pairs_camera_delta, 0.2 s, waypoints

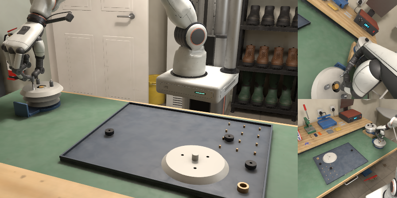R -402 -64 1065, -1 94 35, -42 31 -85, 0, tips 24 50 155, 26 79 157, 9 63 91, -14 60 82, -31 59 74. Base. Camera 1263, 0 -93 -36

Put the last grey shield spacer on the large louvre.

position x=+0 y=+5 z=+2 rotation rx=+0.1 ry=-0.2 rz=+0.4 grip=+1 thumb thumb_x=+1 thumb_y=+4 thumb_z=-1 index index_x=+1 index_y=-4 index_z=-2 middle middle_x=+0 middle_y=+0 middle_z=+0 ring ring_x=+0 ring_y=+0 ring_z=+0 little little_x=+1 little_y=-1 little_z=+1
